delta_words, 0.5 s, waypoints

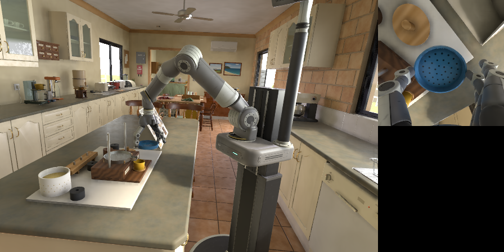R -228 426 1242, 0 100 0, 76 0 64, 121, tips 0 -75 176, 30 96 176, 0 70 178, -30 99 175. Base. Camera 1426, 1 24 97, 100 -5 0

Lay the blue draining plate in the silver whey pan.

R right 23 up 39 near 111 ccw 5 close 15t500513502i500498501m500479501r500497501 B500500500
